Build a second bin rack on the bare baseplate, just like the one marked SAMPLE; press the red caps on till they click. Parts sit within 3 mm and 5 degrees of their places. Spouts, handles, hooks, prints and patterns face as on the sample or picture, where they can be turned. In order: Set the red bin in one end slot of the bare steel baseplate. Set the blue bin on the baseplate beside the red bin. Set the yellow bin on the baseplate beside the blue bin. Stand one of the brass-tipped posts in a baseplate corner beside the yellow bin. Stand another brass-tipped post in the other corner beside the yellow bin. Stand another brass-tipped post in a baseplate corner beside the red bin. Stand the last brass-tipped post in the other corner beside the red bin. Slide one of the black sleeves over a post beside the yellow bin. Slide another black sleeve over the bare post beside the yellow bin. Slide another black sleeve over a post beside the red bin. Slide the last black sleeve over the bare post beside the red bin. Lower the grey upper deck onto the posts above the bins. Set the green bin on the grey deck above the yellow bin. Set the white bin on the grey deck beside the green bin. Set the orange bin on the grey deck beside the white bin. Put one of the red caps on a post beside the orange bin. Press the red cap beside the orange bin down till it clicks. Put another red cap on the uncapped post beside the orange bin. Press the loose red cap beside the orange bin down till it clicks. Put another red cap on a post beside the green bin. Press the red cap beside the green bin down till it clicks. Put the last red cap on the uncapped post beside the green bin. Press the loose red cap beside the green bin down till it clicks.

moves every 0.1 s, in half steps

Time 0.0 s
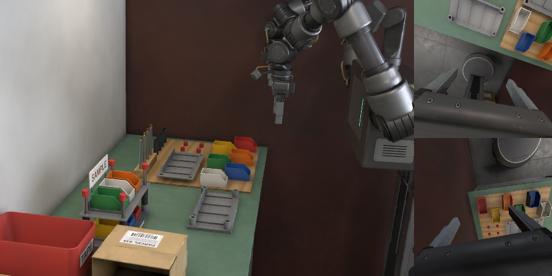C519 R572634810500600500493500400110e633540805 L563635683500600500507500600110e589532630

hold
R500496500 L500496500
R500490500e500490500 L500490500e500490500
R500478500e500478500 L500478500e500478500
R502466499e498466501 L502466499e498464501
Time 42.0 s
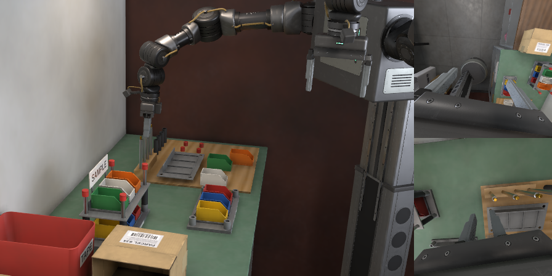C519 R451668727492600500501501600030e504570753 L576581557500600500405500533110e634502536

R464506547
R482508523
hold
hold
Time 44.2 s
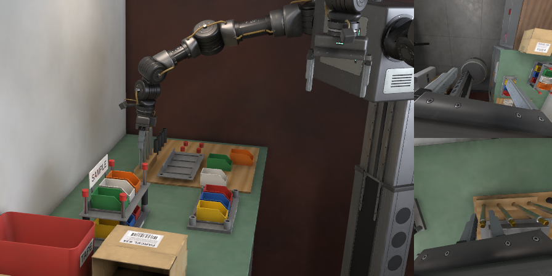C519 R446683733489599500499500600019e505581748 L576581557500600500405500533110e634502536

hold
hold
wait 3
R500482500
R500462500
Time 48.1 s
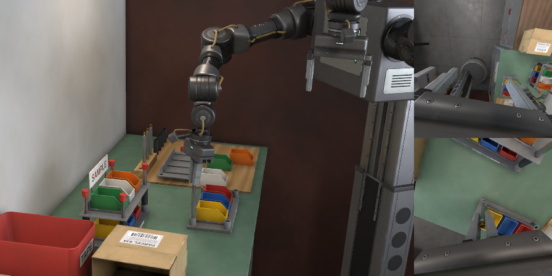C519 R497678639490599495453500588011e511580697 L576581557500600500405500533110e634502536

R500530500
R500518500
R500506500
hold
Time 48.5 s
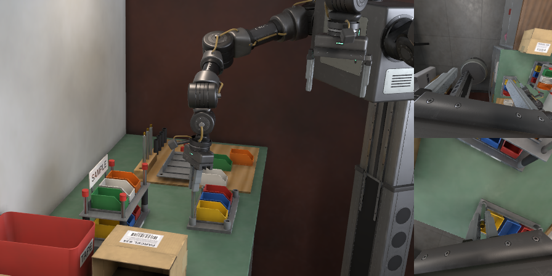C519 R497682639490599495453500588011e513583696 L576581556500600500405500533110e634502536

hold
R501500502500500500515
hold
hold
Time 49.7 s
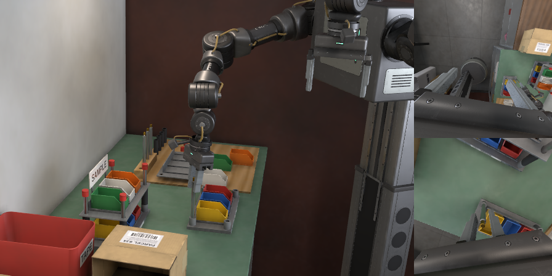C519 R497681639490599495452500588026e512583696 L576581557500600500405500533110e634502536

R498430501
R497416507501500497504
R484422533501506497500
R470442565500510500500
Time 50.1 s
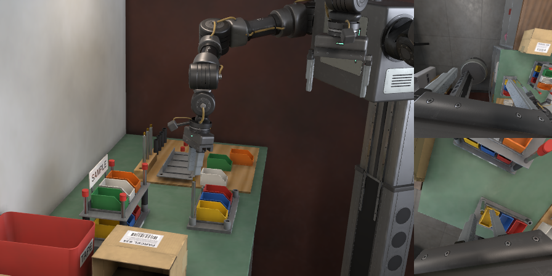C519 R496666641491599495453501589030e508572700 L576581556500600500405500533110e634502536

R455470592500514500500
R449488601500516500500
R449500606502516499500
R453504604502516499500
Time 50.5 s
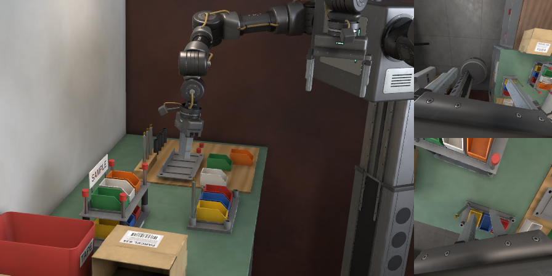C519 R487662661490599496463500593030e503569718 L576581557500600500405500533110e634502536

R450504603500516500500
R450504603500516500500e493492588
R449504606500516500500e497490583
R451504605500516500500
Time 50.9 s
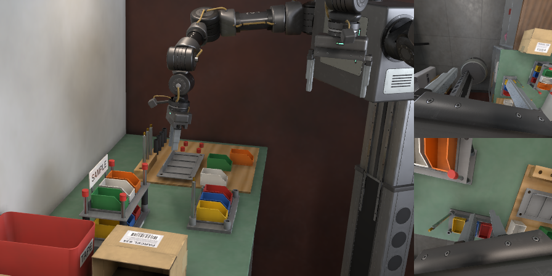C519 R478663682490599497474500596030e502568736 L576581556500600500405500533110e634502536

R451506605500516500500
R451506602500516500500
R450504600500516500500
R450504603500518500500
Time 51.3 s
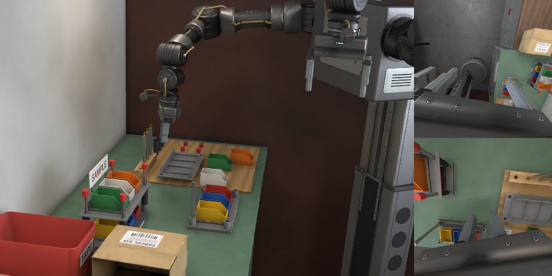C519 R468664702490599498484501599030e503568751 L576581557500600500405500533110e634502536

R451504605502518499500
R451504605500516500500
R450504603500516500500
R448504604501516502500
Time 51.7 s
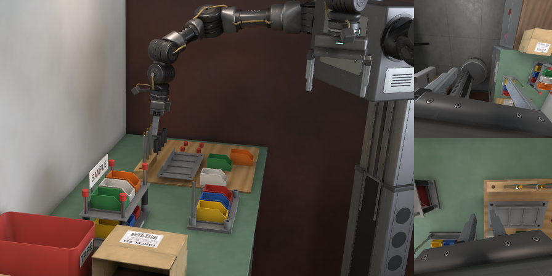C519 R459665724490599499496501600030e506568761 L576581557500600500405500533110e634502536

R450506600501516502500
R454510595501516502500
R465516576500512500500
R477520550500508500500
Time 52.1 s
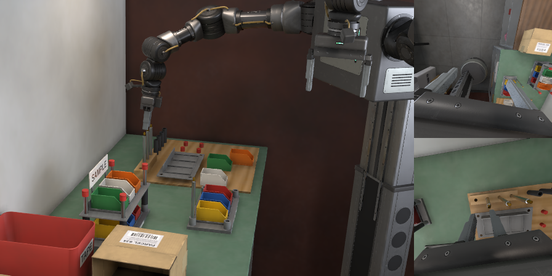C519 R450667742490599500506500600030e507570764 L576581557500600500405500533110e634502536

R488514525
hold
hold
hold
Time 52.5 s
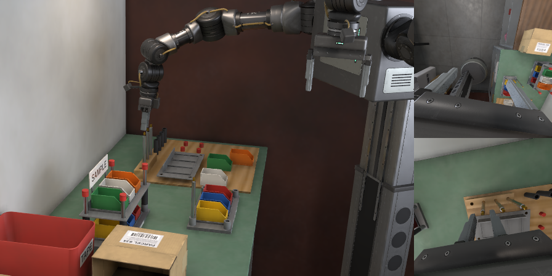C519 R448669746490599501508500600030e507572764 L576581557500600500405500533110e634502536

hold
R499514498
R499532498
R502552499
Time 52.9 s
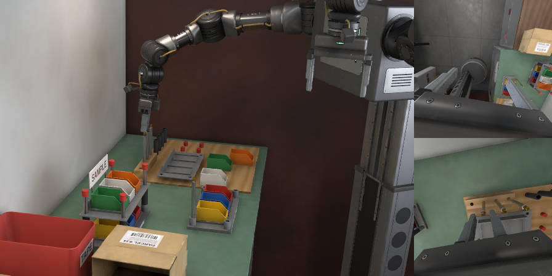C519 R448672746490599501508500600030e507574762 L576581557500600500405500533110e634502536

R501558497
R500552500
R500538500
R501520502
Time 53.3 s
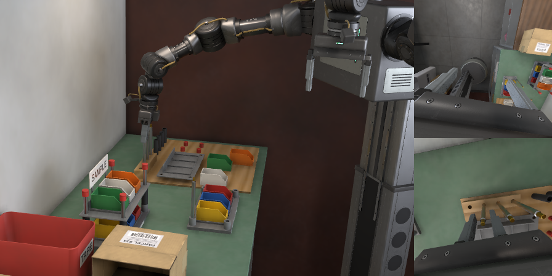C519 R448682745490599501508500600030e507581758 L576581557500600500405500533110e634502536

hold
hold
R500498500500500500470
hold
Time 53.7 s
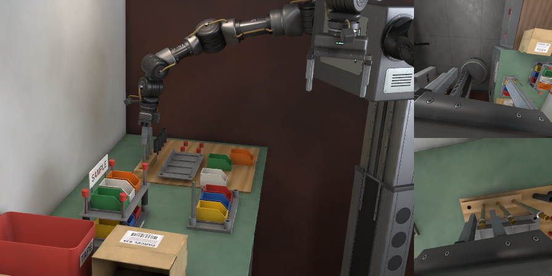C519 R449683745490599501508500600030e507581757 L576581557500600500405500533110e634502536

hold
hold
hold
hold
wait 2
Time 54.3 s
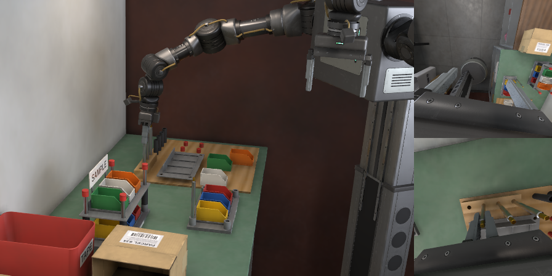C519 R449683745490599501508500600011e507581757 L576581557500600500405500533110e634502536

R500480500
R500456500
R499430498e496444529
R505422494
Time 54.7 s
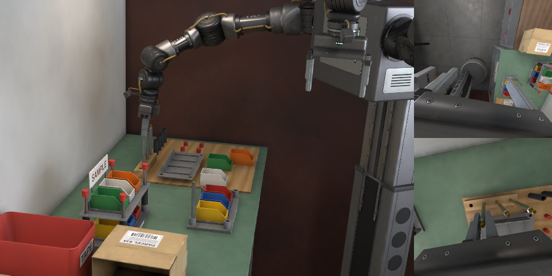C519 R448673745489599501508500600011e507576761 L576581557500600500405500533110e634502536

R528434463500492500500
R551456430500486500500
R567478407500480500500
R570488400500480500500
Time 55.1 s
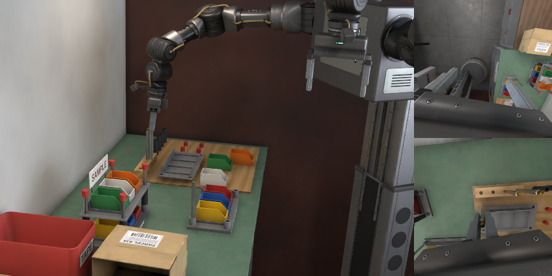C519 R458665731489599500498500600011e507568766 L576581557500600500405500533110e634502536

R571494399499480498500
R573496398499480498500
R574496403501480497500e488500458
R572496401500480500500e487496453
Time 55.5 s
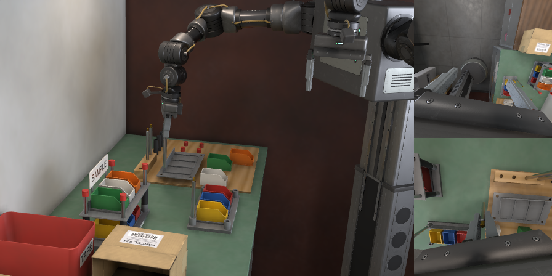C519 R472664711490599499484500599011e506568761 L576581557500600500405500533110e634502536

R572496401500480500500
R572496401500480500500
R571494399499480498500
R571496399499480498500
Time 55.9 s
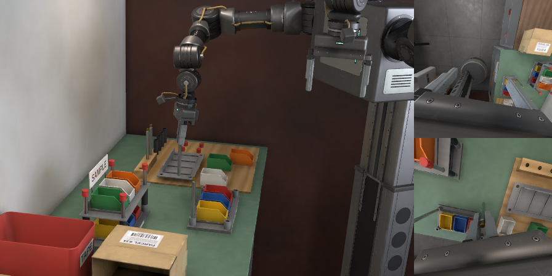C519 R486664691490599497471500596011e503568749 L576581557500600500405500533110e634502536

R572496401499480498500
R571494402500480500500
R572496404500480500500e501502407
R572496401500480500500e506502401
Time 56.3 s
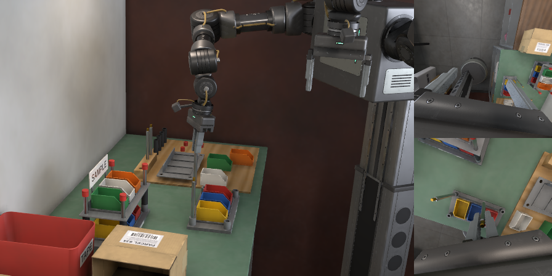C519 R500663671491599496458500591011e502570731 L576581557500600500405500533110e634502536

R572494401500480500500e511500397
R572494401500482500500
R572496401499482498500
R571500402499480498500
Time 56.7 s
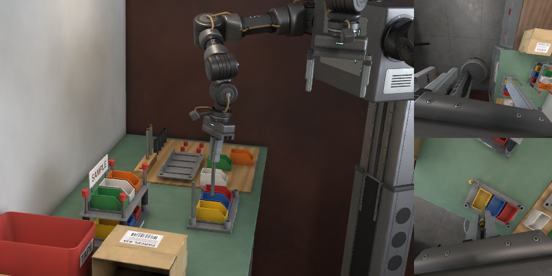C519 R514662651492599494446500584011e505570711 L576581556500600500405500533110e634502536

R565516408500480500500
R563532415500482500500
R544544440500488500500
R523544470
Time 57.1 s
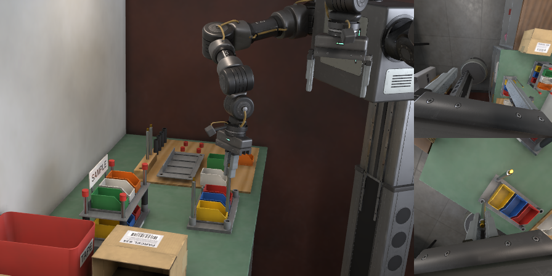C519 R524669635492600494438500578011e512575693 L576581556500600500405500533110e634502536

R506528491498498501500
hold
R499500503
hold
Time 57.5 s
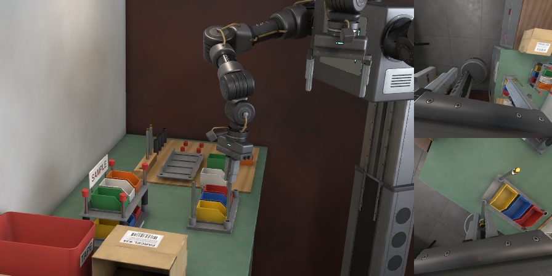C519 R524672635492599493437500578011e513578692 L576581557500600500405500533110e634502536

hold
hold
R500510500
R499522503
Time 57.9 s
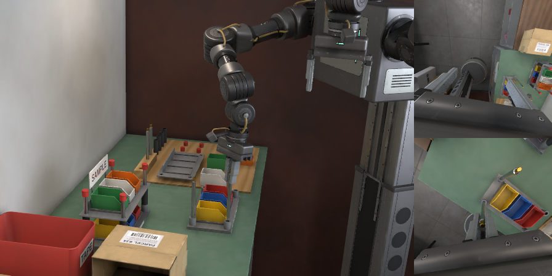C519 R525673635492599494437500578011e513578692 L576581556500600500405500533110e634502536

R499532503
R500536500
R502536499
R503530501
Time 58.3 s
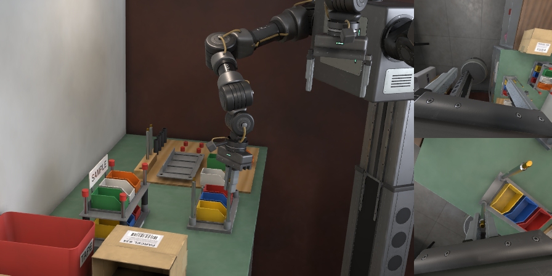C519 R525680635492599493437500578011e515583691 L576581557500600500405500533110e634502536

R500518500
hold
hold
hold
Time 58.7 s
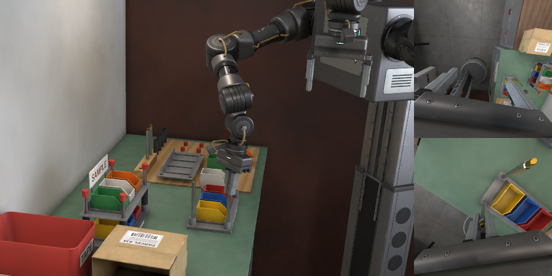C519 R525682635492599493437500578011e515585691 L576581557500600500405500533110e634502536

hold
R500500500500500500515
hold
hold
hold
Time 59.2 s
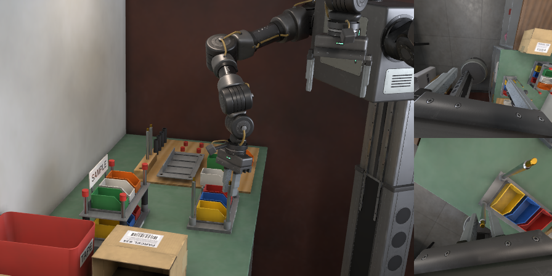C519 R525682635492599494437500578026e515585691 L576581557500600500405500533110e634502536

hold
hold
hold
hold
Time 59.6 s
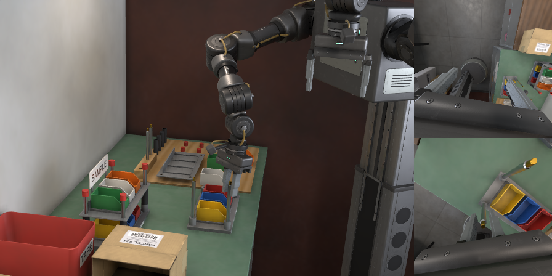C519 R525682635492599493437500578026e515585691 L576581557500600500405500533110e634502536

hold
hold
R500480500
R500458500
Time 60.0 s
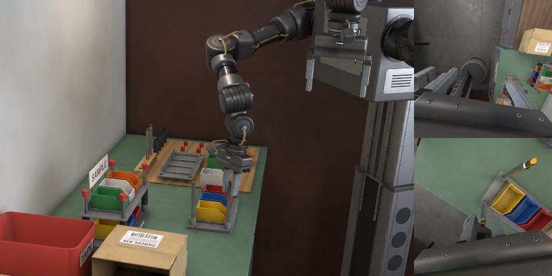C519 R525681635492599493437500578026e515584691 L576581557500600500405500533110e634502536

R500428500
R497416507500502500504e482438505
R480422534500506500500
R460444565500512500500e463446560
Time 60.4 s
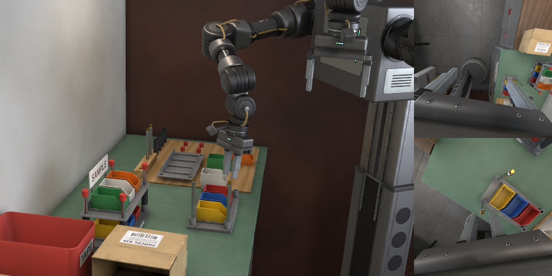C519 R524666637491599493438500579030e511574694 L576581556500600500405500533110e634502536

R443472590502518499500e459454582
R438490599502520499500e463466591
R437504602502520499500
R436504598500520500500
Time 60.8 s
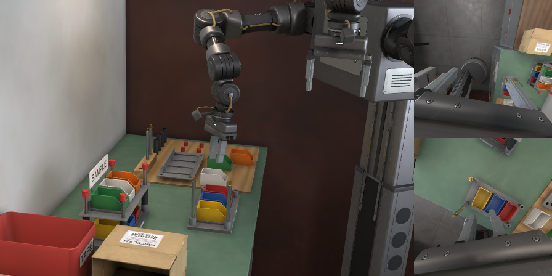C519 R512662656491599495449500586030e504567712 L576581557500600500405500533110e634502536

R438508597500520500500
R438506599500520500500
R438506599500520500500
R438506599500520500500
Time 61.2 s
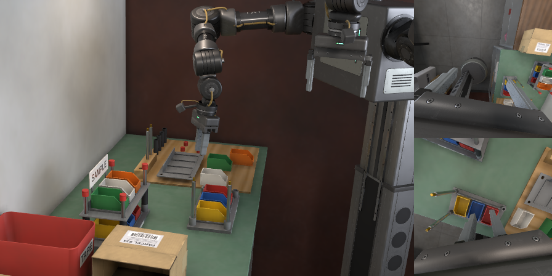C519 R500664676490599496461500592030e502567733 L576581556500600500405500533110e634502536

R438508599500520500500
R436506601500520500500
R436506598500518500500
R438506597500518500500
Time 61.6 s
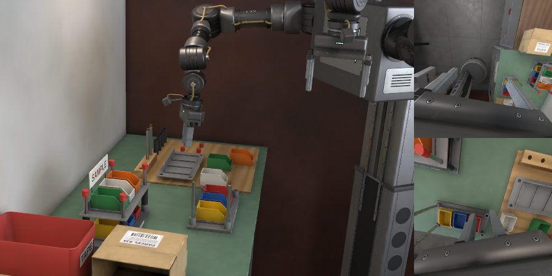C519 R488665696490599497474501597030e503567751 L576581557500600500405500533110e634502536

R438506599501520502500
R439506598501520502500
R439506598500520500500
R439506598500520500500
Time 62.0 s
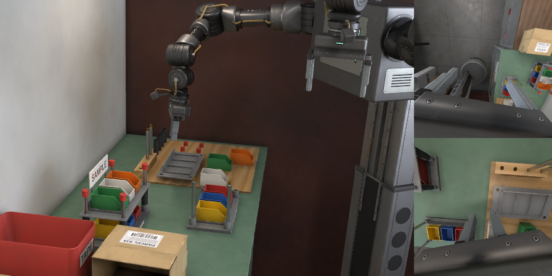C519 R476666716490599499488500599030e507567764 L576581557500600500405500533110e634502536

R438506599500520500500
R438506597501520502500
R436506598501520502500e509498523
R438504597500520500500e505498514
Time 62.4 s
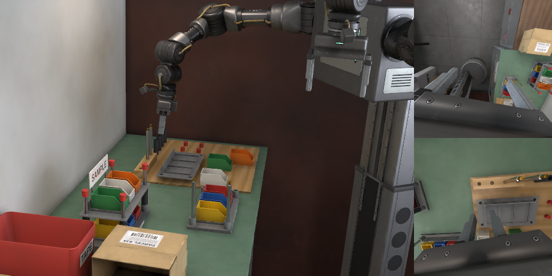C519 R464668736490599500502500600030e510568771 L576581557500600500405500533110e634502536

R438504597500518500500
R443506593501518502500
R455504575501514502500
R466502553501510502500
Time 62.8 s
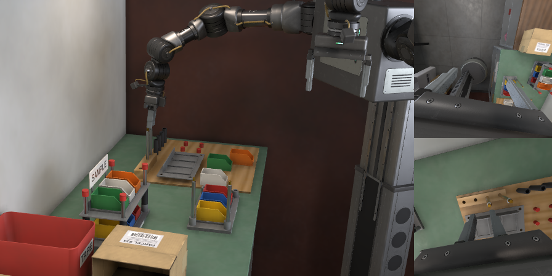C519 R453669754490599501514500599030e510569772 L576581557500600500405500533110e634502536

R483500524500506500500
R494500509
hold
hold
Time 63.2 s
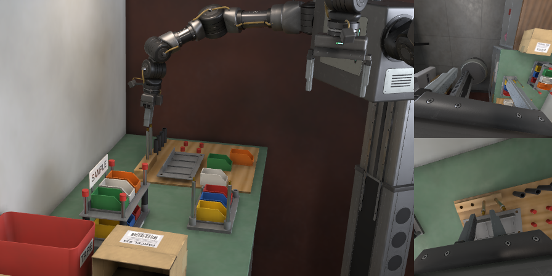C519 R450669758490599501517500599030e510570771 L576581556500600500405500533110e634502536

hold
R500516500
R500532500
R502550499
